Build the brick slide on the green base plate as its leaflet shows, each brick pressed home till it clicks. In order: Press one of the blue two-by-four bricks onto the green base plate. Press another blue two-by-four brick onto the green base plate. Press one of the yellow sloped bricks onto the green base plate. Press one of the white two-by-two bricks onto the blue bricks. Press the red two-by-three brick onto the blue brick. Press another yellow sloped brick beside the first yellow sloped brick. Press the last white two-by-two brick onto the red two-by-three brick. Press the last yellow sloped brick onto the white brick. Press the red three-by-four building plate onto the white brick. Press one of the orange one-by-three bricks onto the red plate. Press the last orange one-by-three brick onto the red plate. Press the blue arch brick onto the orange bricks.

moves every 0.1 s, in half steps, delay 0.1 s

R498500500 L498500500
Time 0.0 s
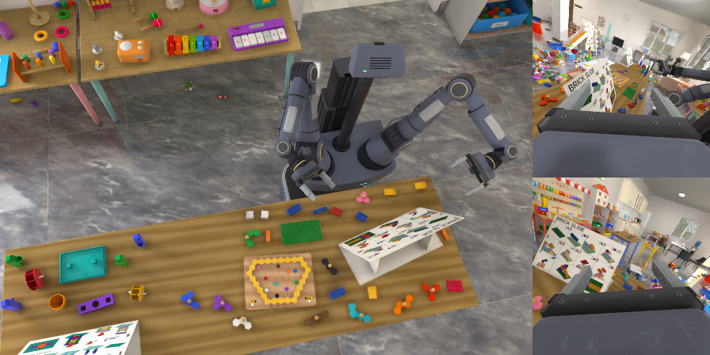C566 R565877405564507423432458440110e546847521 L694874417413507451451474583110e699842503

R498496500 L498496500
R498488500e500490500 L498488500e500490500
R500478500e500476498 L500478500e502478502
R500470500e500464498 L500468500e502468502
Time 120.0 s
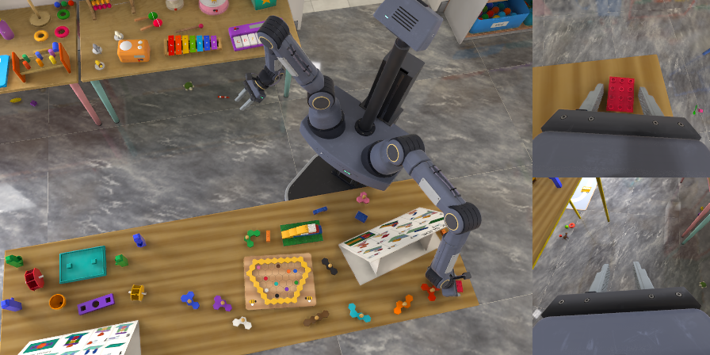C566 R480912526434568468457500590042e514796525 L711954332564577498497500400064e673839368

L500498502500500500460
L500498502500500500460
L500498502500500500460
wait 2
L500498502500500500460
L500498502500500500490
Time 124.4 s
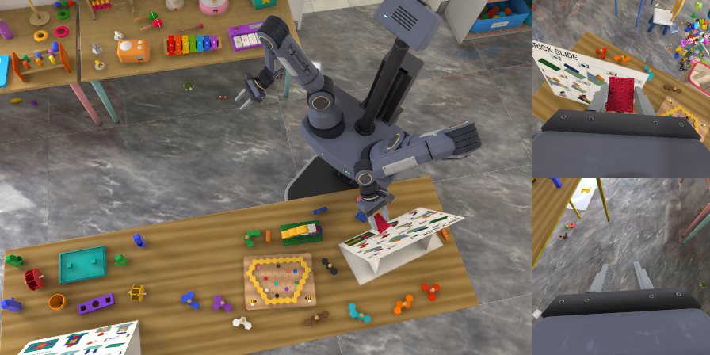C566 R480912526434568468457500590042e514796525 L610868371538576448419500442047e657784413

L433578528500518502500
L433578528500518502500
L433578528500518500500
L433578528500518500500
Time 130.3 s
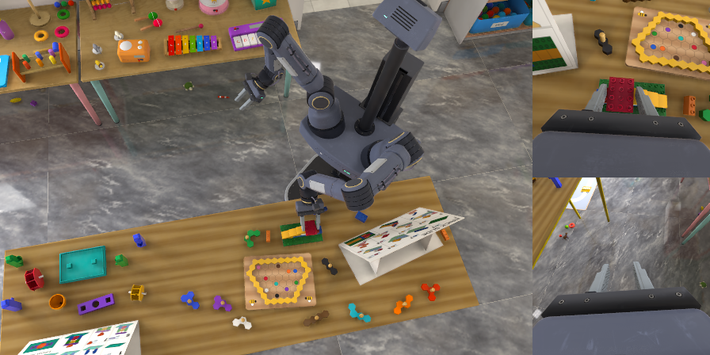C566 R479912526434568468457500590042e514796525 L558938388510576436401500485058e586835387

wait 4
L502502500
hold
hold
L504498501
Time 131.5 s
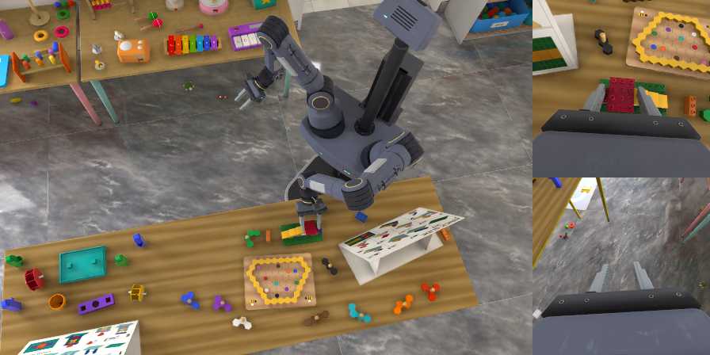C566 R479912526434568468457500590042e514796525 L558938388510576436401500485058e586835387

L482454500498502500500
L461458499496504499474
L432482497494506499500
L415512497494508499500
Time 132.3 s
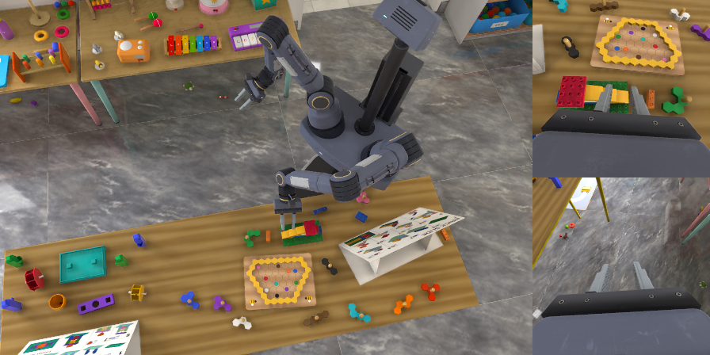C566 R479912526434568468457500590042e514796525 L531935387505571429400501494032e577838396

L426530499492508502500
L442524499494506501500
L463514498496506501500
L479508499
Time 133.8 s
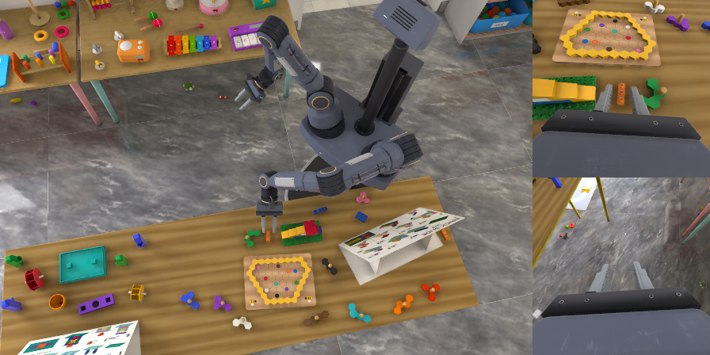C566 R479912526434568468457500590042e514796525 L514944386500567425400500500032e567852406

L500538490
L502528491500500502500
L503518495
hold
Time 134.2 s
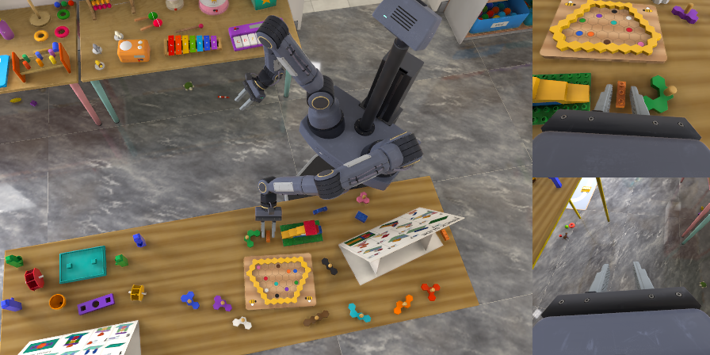C566 R479912526434568468457500590042e514796525 L513952383500567426400500499032e567859406

L502500500
L502498500500500500468
hold
hold
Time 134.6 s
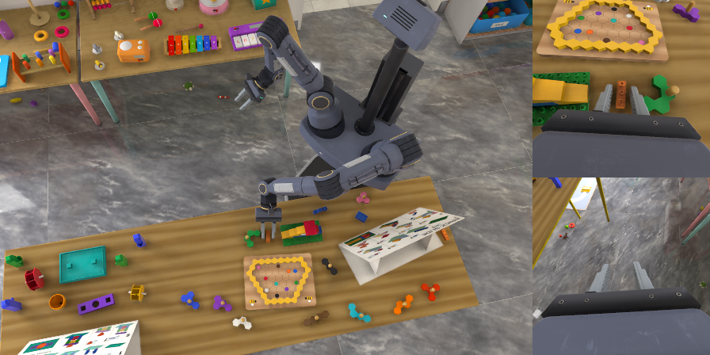C566 R479912526434568468457500590042e514796525 L513953383500567426400500500032e567860406

hold
hold
hold
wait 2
L502478500
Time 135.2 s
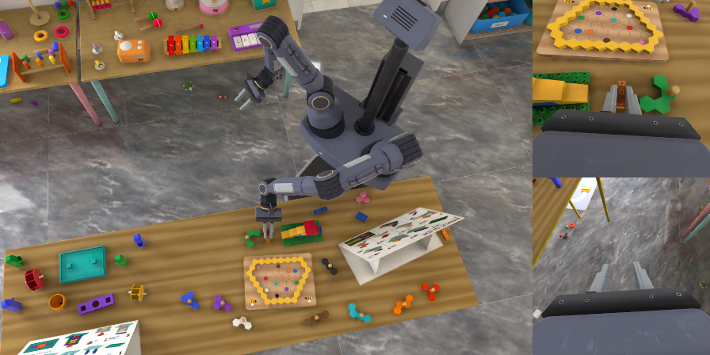C566 R479912526434568468457500590042e514796525 L513953383500567426400500500014e567860406

L502456500500502500500
L506446501500510500500
L514448499500518500500
L522456497500528500500
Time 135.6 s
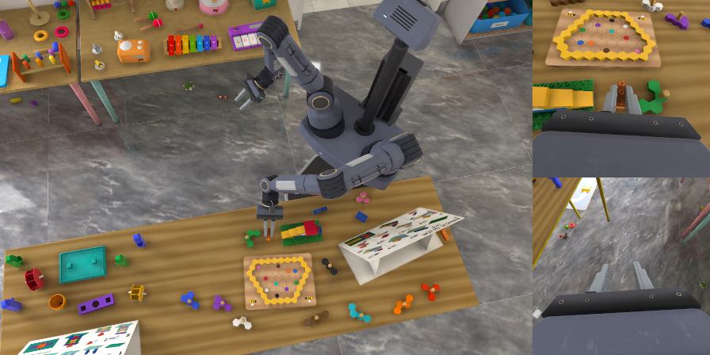C566 R479912526434568468457500590042e514796525 L514944383496567426400500505014e568853404

L528464498500534500500e536446461
L534472498500536500500e541448462
L536476498500536500500
L539478499500536500500
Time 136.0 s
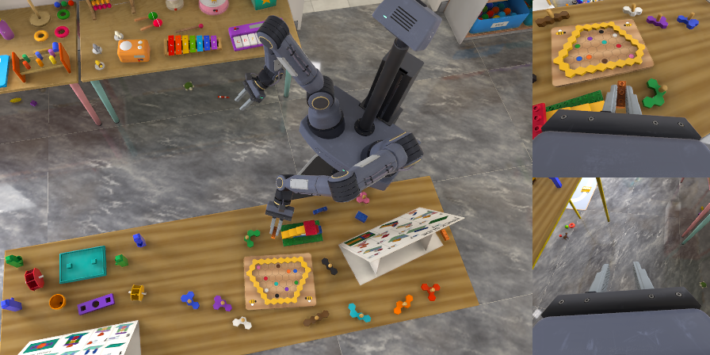C566 R479912526434568468457500590042e515796525 L520936382477567429405500531014e576840396

L541480499500536500500
L543482498500536500500
L543484500500536500500
L543486500500536500500
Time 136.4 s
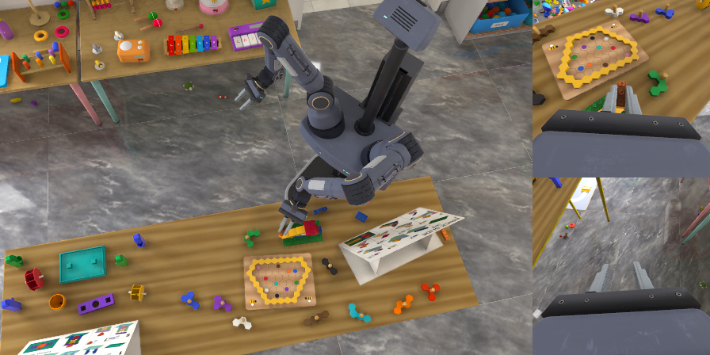C566 R479912526434568468457500590042e515796525 L529932382458567438417500556014e585830390

L543486500500538500500
L543488500500538500500
L543488500500536500500
L541486501500536500500
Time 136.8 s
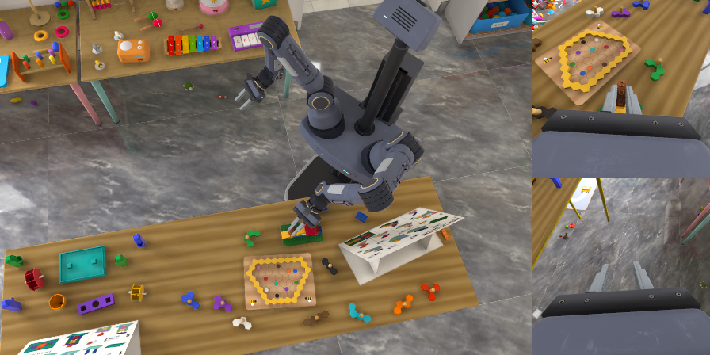C566 R480912526434568468457500590042e515796525 L538930383443567453436500577014e598824382

L544486502500536500500
L546488504500536500500
L546490504500538502500
L546492504500538502500
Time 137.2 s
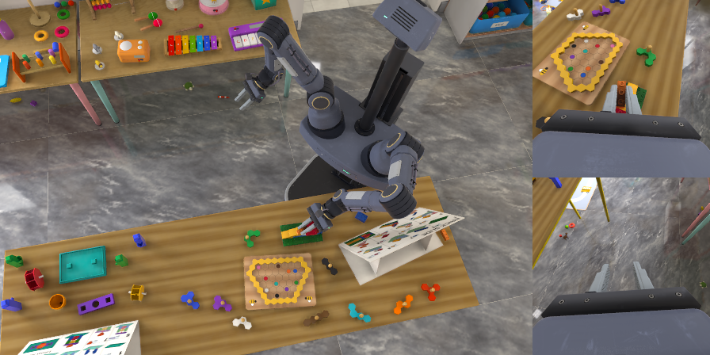C566 R479912526434568468457500590042e515796525 L547927383432567470460500592014e614820376

L544498502500536500500
L537510502500528500500
L527520502500520500500
L515522503500510500500
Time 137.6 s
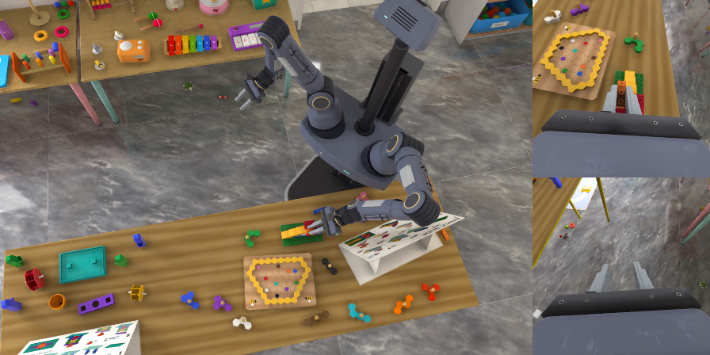C566 R480912526434568468457500590042e515796525 L556928384427567487482500598014e632821370

L505520503
L500512500
hold
hold
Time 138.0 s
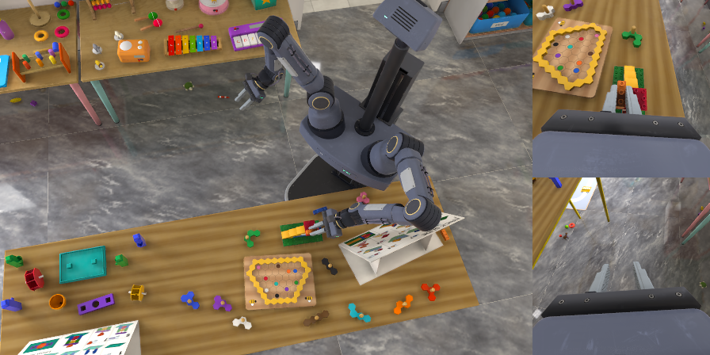C566 R480912526434568468457500590042e515796525 L557932384426567489485500599014e635826367

L502498502
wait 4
L500504500500502502500
L498508500
L500508500
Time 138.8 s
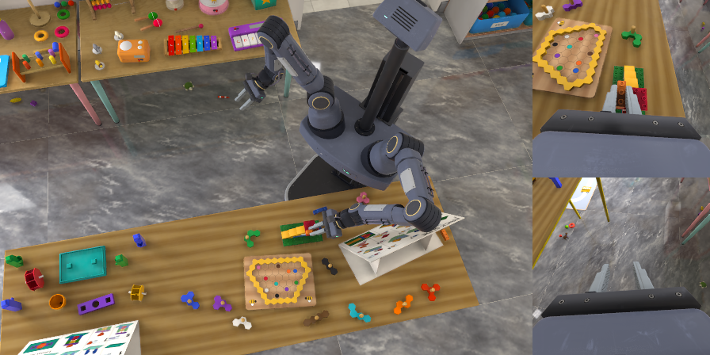C566 R480912526434568468457500590042e515796525 L557933384426566490486500599014e635827367

L500506502
L502504502
L502502502
hold
hold
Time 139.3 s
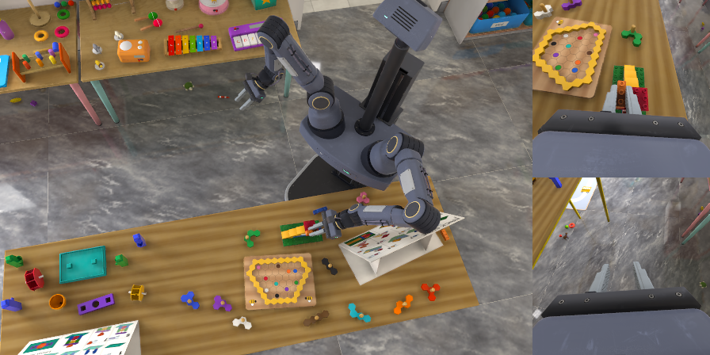C566 R480912526434568468457500590042e515796525 L557934384426566490486500599014e635829366

L502498502e493494504
L502496502
L502494502
hold
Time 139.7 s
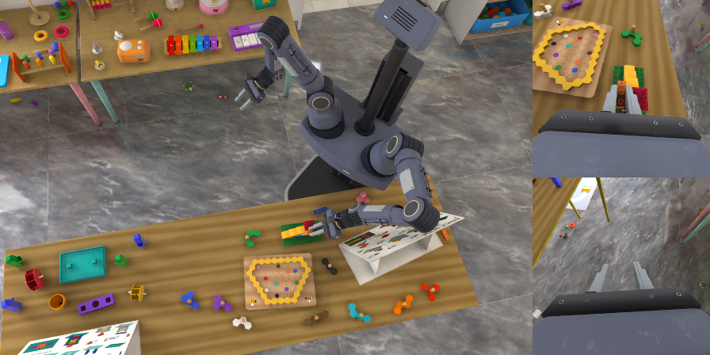C566 R480912526434568468457500590042e515796525 L557933384426566490486500599014e634828367

L502502502
L502504502
hold
L502500500
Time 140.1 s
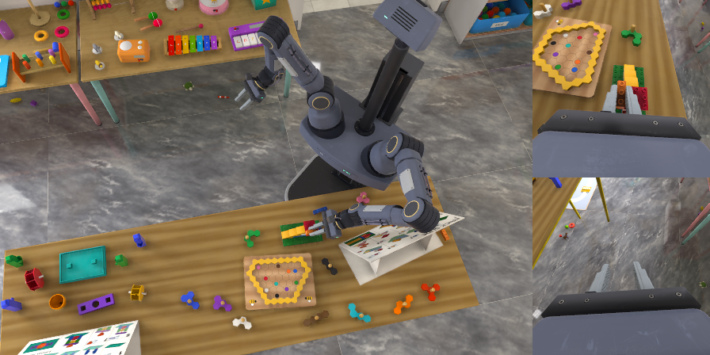C566 R480912526434568468457500590042e515796525 L557934384426566490486500599014e634828367

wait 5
L502502502
L502506502
L502508502500500498500
L502510502
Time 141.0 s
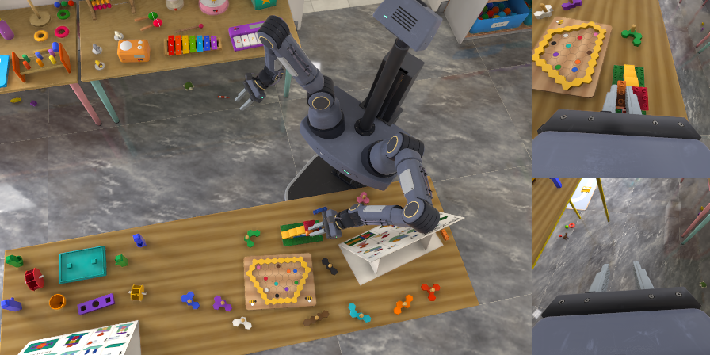C566 R480912526434568468457500590042e515796525 L557934384426566489486500599014e634829366

L502512502502500498500
L502512502
hold
hold
L502504502
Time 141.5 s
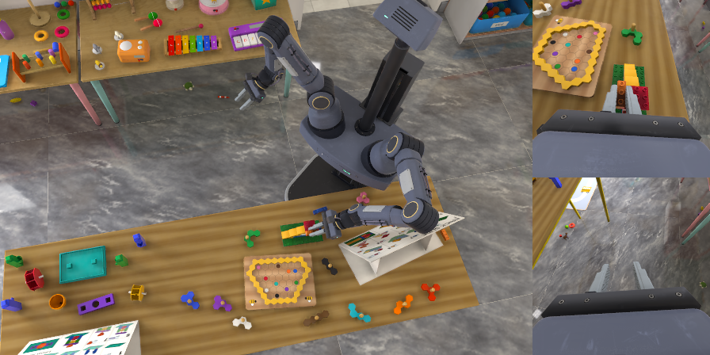C566 R480912526434568468457500590042e514796525 L557935384426566489486500599014e633829366

L502500500500500500512
hold
L500498500
hold
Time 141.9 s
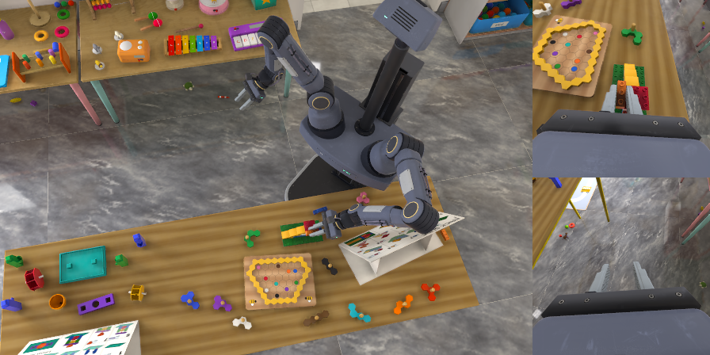C566 R480912526434568468457500590042e515796525 L557935384426567490486500599024e634829366

L502498502
hold
hold
hold
L500486502
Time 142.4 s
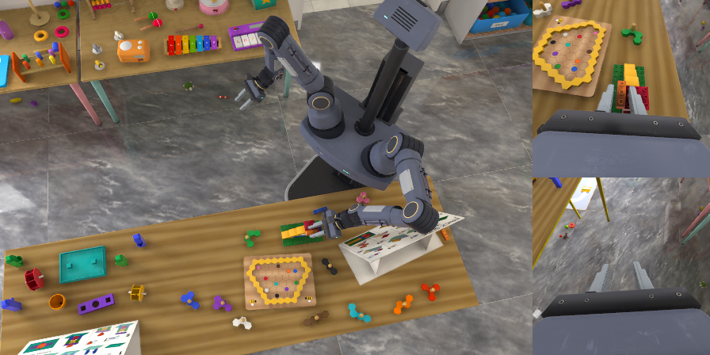C566 R480912526434568468457500590042e515796525 L557935384426566490486500599026e634829366

L500470502
L502456502
L502446500500500502538
L502450500
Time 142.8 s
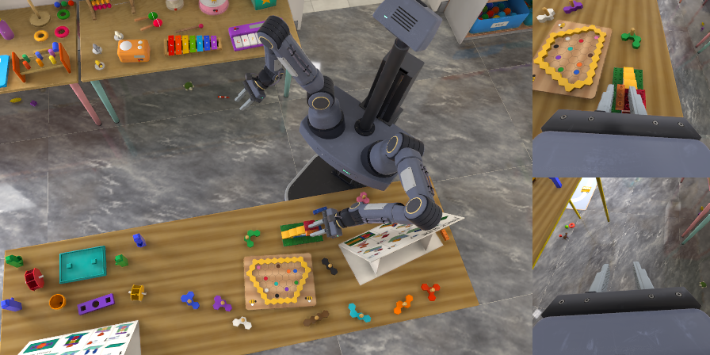C566 R480912526434568468457500590042e515796525 L557929384426567489486500599026e635824369

L502462500
L500480502
L500494502
hold
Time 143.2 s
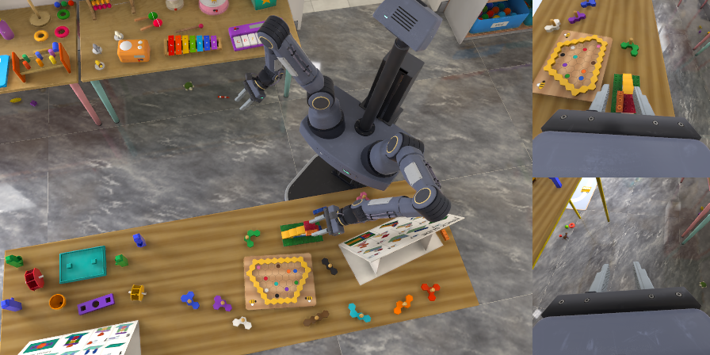C566 R480912526434568468457500590042e515796525 L557921384426566490486500599050e639817372

hold
hold
hold
B497500502
B490501508
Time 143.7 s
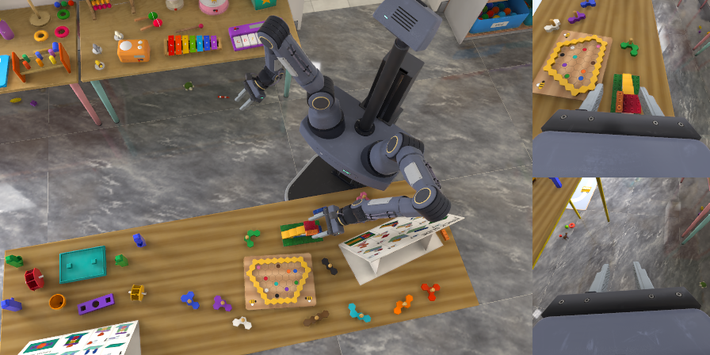C566 R480912526434568468457500590042e515796525 L557921384426566490486500599064e639817372

B479502516
B468503524
B457504532
B449505538
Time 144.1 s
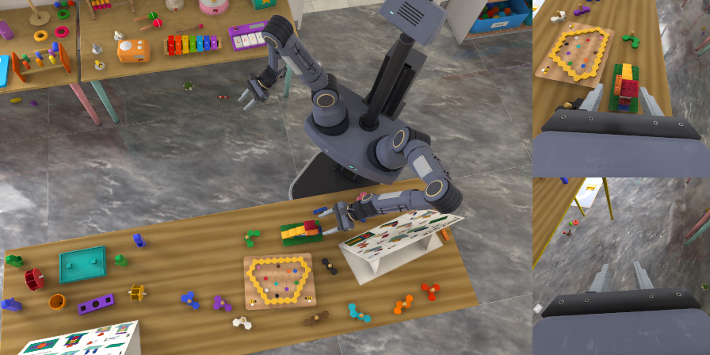C566 R485912526436568465452500588042e519796527 L570921389426566485480500598064e650816380

B444505542
B439504547
B436504549
B436505549
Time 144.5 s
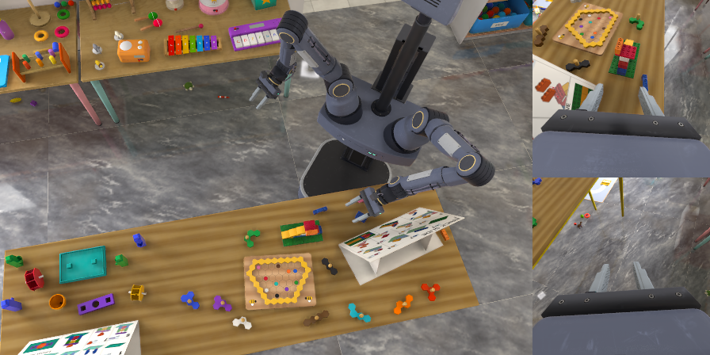C566 R499912527442568456440500580042e531796533 L602921403429566476467500594064e680817403

B437505547
B439504546
B445504542
B452504537
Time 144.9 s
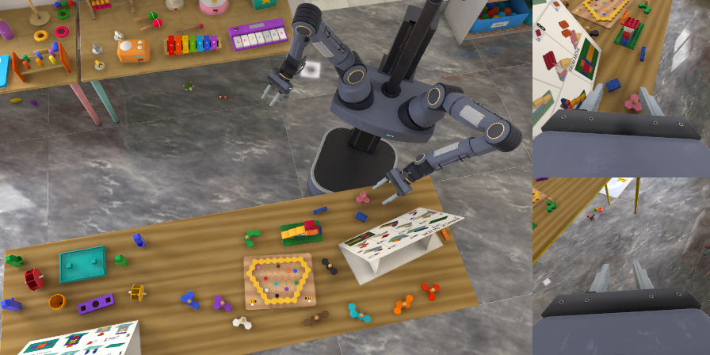C566 R513912531448568448429500571042e544796541 L633921422433566466454500589064e711817435

B461504530
B471503522
B481502514
B491501507
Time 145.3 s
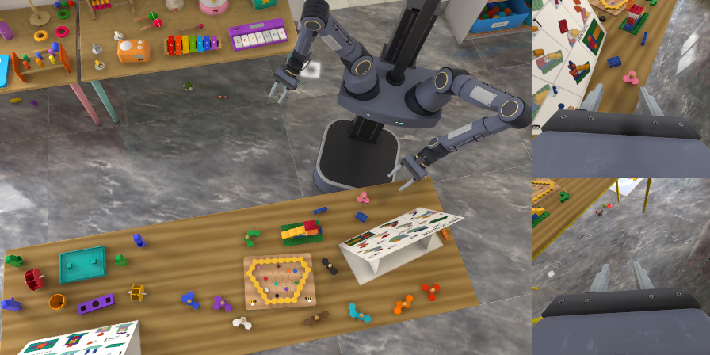C566 R521912534453568444424500565042e552796547 L649921436436566460447500585064e728817457

hold
hold
hold
hold
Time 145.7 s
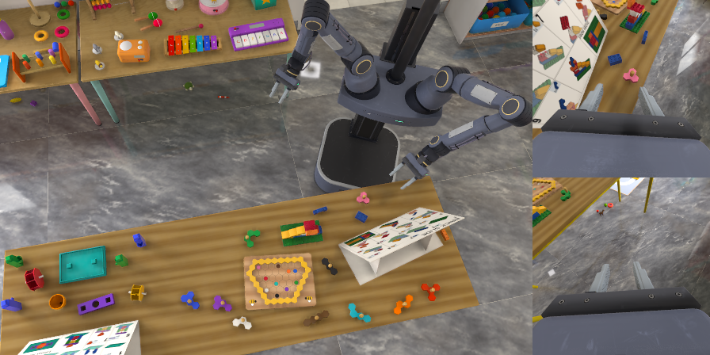C566 R521912533453568444423500564042e553796548 L650921436437566460446500584064e730817460

L511482495
L523462484500502500500
L533442474500504500500
L541430466500504502500
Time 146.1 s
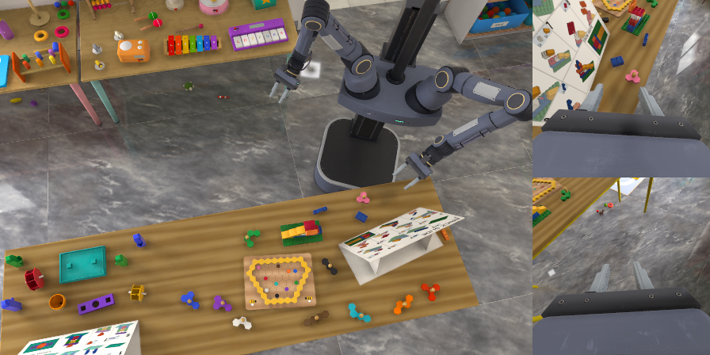C566 R521912533453568444423500564042e553796548 L653916434436566460447500585064e733814464

L549420462500504502500
L550416460500506500500
L553412455498506500500
L554416457
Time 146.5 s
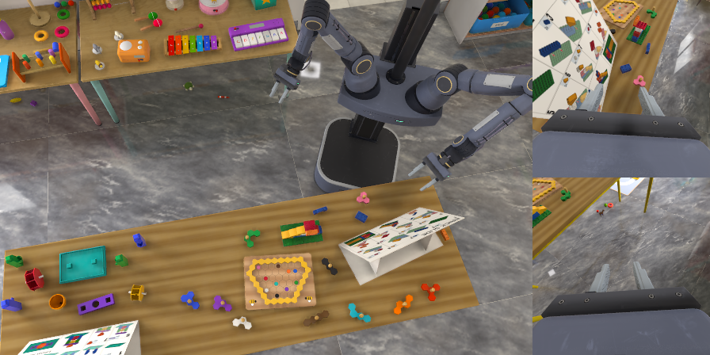C566 R521912534453568444423500564042e553796548 L664898425435566463450500587064e752811479

L557418454498504502500e560532546
L561420451498506502500e551536534
L564430448500506502500e535534519
L567438444500506502500e524532505
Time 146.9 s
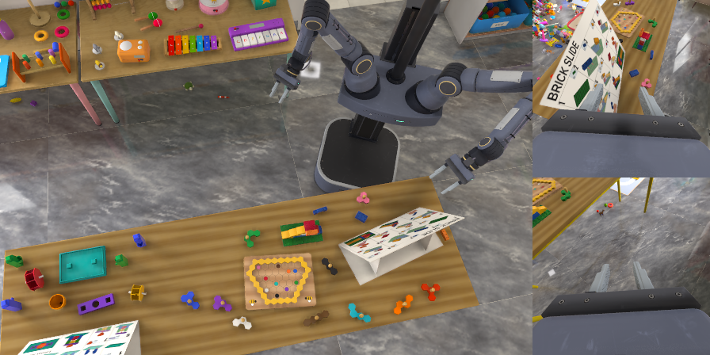C566 R521912534453568444423500564042e553796548 L677880414433566464453500588064e765817490

L572454438498506500500e519536494
L577470435498506500500e514540482
L579494435500506500500e510548473
L578518437500504500500e506554466
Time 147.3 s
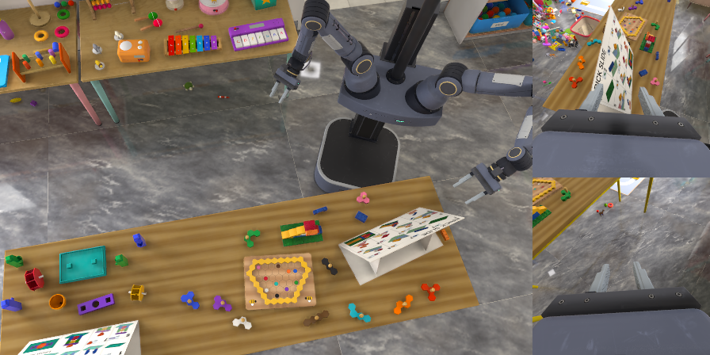C566 R521912533453568444423500564042e553796548 L694872400431565467457500590064e769825489

L566552446500504500500
L550576458498504500500
L533594474498504500500
L519602485500504500500e505574478
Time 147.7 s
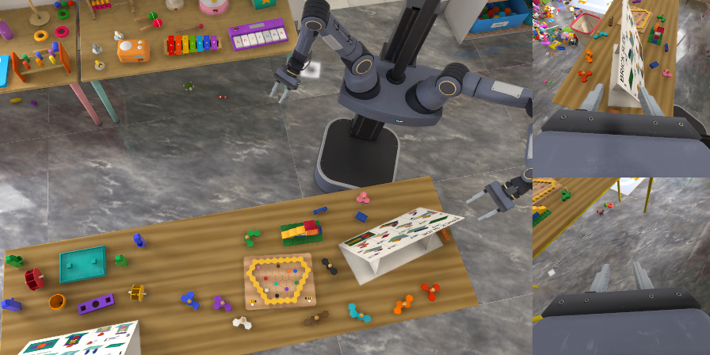C566 R521912533453568444423500564042e553796548 L707885389430565470460500592064e771838482

L511610493500504500500
L504608499500504500500
L500606502498504500500
L500610502498504500500e493572487
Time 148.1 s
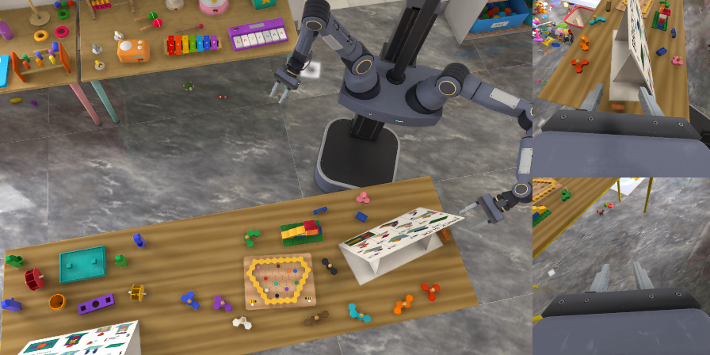C566 R521912533453568444423500564042e553796548 L709909387429564473464500593064e771854478

L500610502500506500500e489578488
L498606502e485574487
L498590502500504498500e483560488
L499570504e486550491
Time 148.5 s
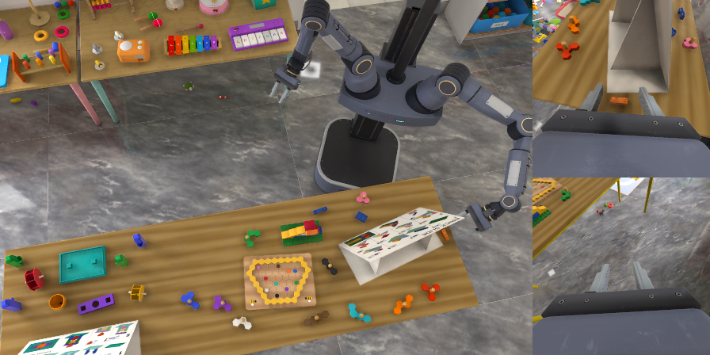C566 R521912533453568444423500564042e553796548 L709933387427564475467500595064e769870475

L500544502500502500500e488530494
L500526502e493518495
L500510502
hold
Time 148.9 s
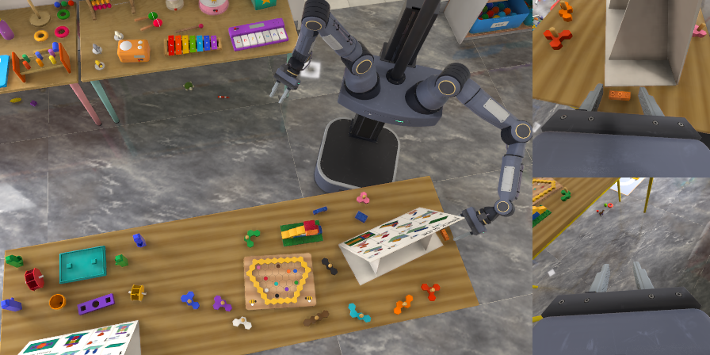C566 R521912533453568444423500564042e553796548 L709942387427564476469500595064e767878473

hold
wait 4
L498496500
hold
hold
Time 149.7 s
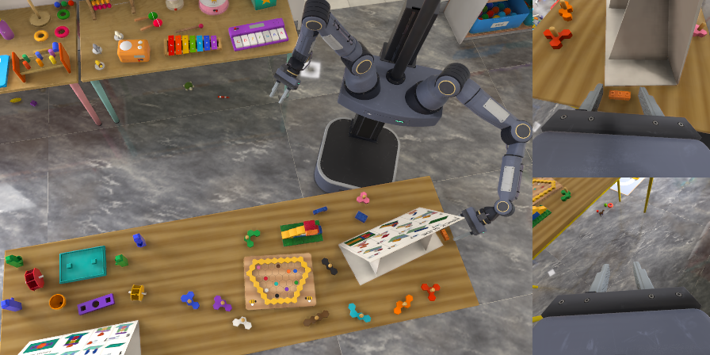C566 R521912533453568444423500564042e553796548 L709942387427564476469500595064e767878473

hold
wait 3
L496516501
L491534498
L489542496
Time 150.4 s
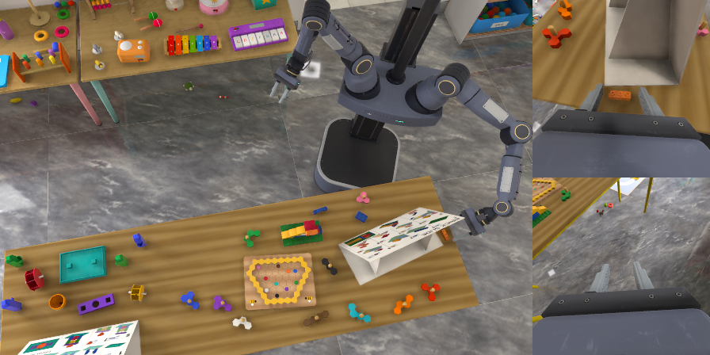C566 R521912534453568444423500564042e553796548 L708945387427564476469500595064e766879473

L489540498
L492532500
L494518501
L498506500
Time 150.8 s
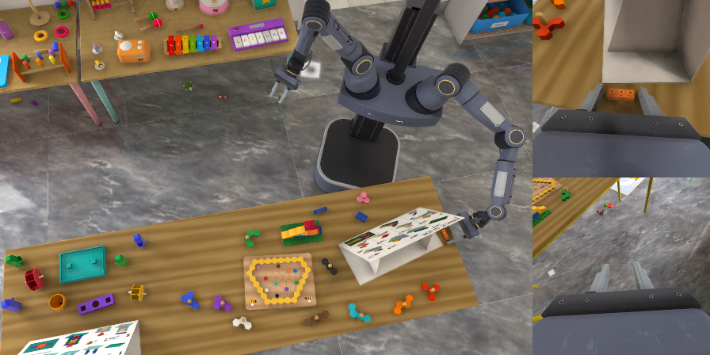C566 R521912533453568444423500564042e553796548 L706953386427564476469500595064e763884471

hold
L500498502
L500498502500500498460
L500498502500500498460
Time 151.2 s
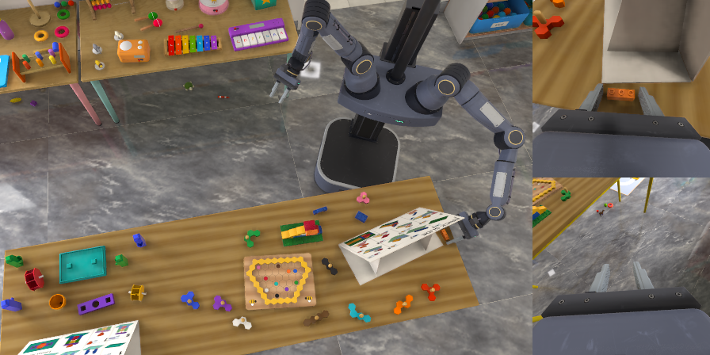C566 R521912533453568444423500564042e553796548 L706953386427564476469500595064e762885471

L500498502498500500460
hold
hold
L498498500500500500460
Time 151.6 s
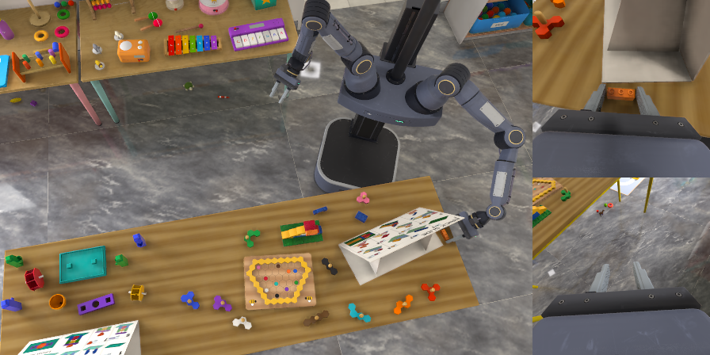C566 R521912533453568444423500564042e553796548 L706953386427564476469501595048e762885471

L498498500500500500490
L500498502500500500490
L500498502500500500490
L500498502
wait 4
L500478502
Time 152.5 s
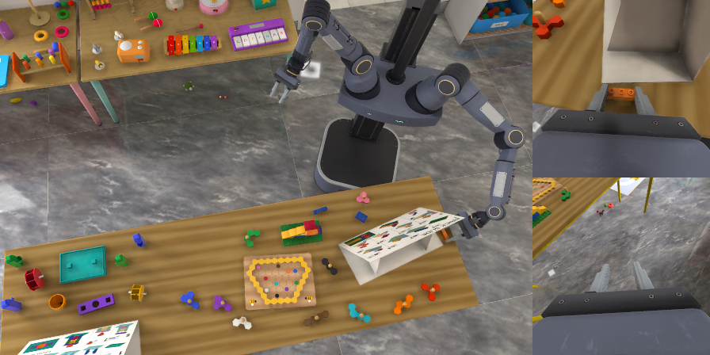C566 R521912533453568444423500564042e553796548 L706953386427564476469500595047e762885471

L501456504
L506438515e526464517
L509428531e538454532
L514430554e548448548
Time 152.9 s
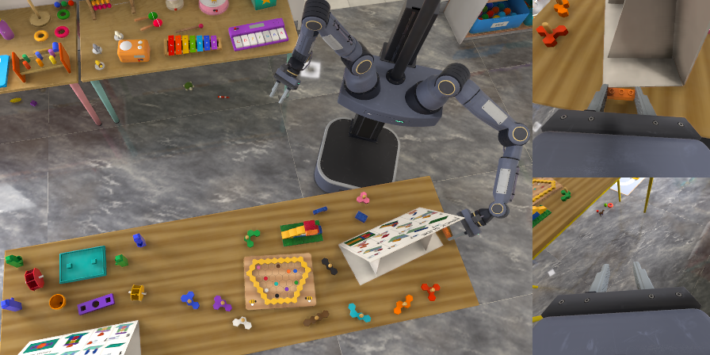C566 R521912533453568444423500564042e553796548 L706945387427564476469500595047e766879473

L519440576e551450560
L524446587e551450572
L524454589e547456580
Re504500501 L526458595e542458583
